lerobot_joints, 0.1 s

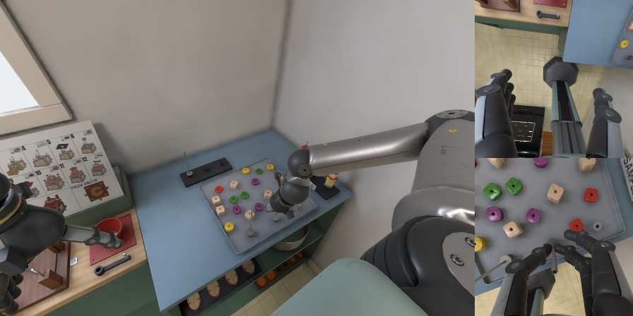R joints 94 77 -122 130 -62 -39 -117, 410 -398 96, 33 -19 -93, -30 -95 9, 1, tips 0 -11 145, 23 25 147, 0 7 146, -23 25 147. L joints 138 34 -112 130 -69 34 -85, 389 132 365, 0 0 -100, 0 -100 0, 126, tips 0 76 145, 23 -74 147, 0 -74 147, -23 -74 147. Torso joints 845. Base. Head -32 42. Camera 125 -46 728, 63 -39 -67, -53 -85 0
{"right_j1.pos": 94.0, "right_j2.pos": 77.2, "right_j3.pos": -122.0, "right_j4.pos": 129.7, "right_j5.pos": -61.9, "right_j6.pos": -38.8, "right_j7.pos": -117.2, "right_grip.pos": 1, "right_thumb_x.pos": 0.0, "right_thumb_y.pos": -11.3, "right_thumb_z.pos": 145.5, "right_index_x.pos": 23.0, "right_index_y.pos": 24.8, "right_index_z.pos": 146.8, "right_middle_x.pos": 0.0, "right_middle_y.pos": 7.3, "right_middle_z.pos": 146.0, "right_ring_x.pos": -23.0, "right_ring_y.pos": 24.8, "right_ring_z.pos": 146.8, "left_j1.pos": 138.0, "left_j2.pos": 33.9, "left_j3.pos": -111.9, "left_j4.pos": 130.0, "left_j5.pos": -69.3, "left_j6.pos": 33.9, "left_j7.pos": -85.2, "left_grip.pos": 100, "left_thumb_x.pos": 0.0, "left_thumb_y.pos": 75.7, "left_thumb_z.pos": 144.9, "left_index_x.pos": 23.0, "left_index_y.pos": -74.0, "left_index_z.pos": 146.6, "left_middle_x.pos": 0.0, "left_middle_y.pos": -74.0, "left_middle_z.pos": 146.6, "left_ring_x.pos": -23.0, "left_ring_y.pos": -74.0, "left_ring_z.pos": 146.6, "t1.pos": 844.6, "forward.pos": 0.0, "left.pos": 0.0, "turn_left.pos": 0.0, "pan.pos": -31.8, "tilt.pos": 41.7}

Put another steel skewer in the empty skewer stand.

{"right_j1.pos": 95.7, "right_j2.pos": 78.0, "right_j3.pos": -120.7, "right_j4.pos": 131.1, "right_j5.pos": -65.1, "right_j6.pos": -37.4, "right_j7.pos": -115.6, "right_grip.pos": 0, "right_thumb_x.pos": 0.0, "right_thumb_y.pos": -5.1, "right_thumb_z.pos": 143.3, "right_index_x.pos": 23.0, "right_index_y.pos": 25.1, "right_index_z.pos": 146.9, "right_middle_x.pos": 0.0, "right_middle_y.pos": -1.6, "right_middle_z.pos": 142.5, "right_ring_x.pos": -23.0, "right_ring_y.pos": 25.1, "right_ring_z.pos": 146.9, "left_j1.pos": 138.0, "left_j2.pos": 33.9, "left_j3.pos": -111.9, "left_j4.pos": 130.1, "left_j5.pos": -69.3, "left_j6.pos": 33.9, "left_j7.pos": -85.2, "left_grip.pos": 100, "left_thumb_x.pos": 0.0, "left_thumb_y.pos": 75.7, "left_thumb_z.pos": 144.9, "left_index_x.pos": 23.0, "left_index_y.pos": -74.0, "left_index_z.pos": 146.6, "left_middle_x.pos": 0.0, "left_middle_y.pos": -74.0, "left_middle_z.pos": 146.6, "left_ring_x.pos": -23.0, "left_ring_y.pos": -74.0, "left_ring_z.pos": 146.6, "t1.pos": 844.6, "forward.pos": 0.0, "left.pos": 0.0, "turn_left.pos": 0.0, "pan.pos": -31.7, "tilt.pos": 41.7}
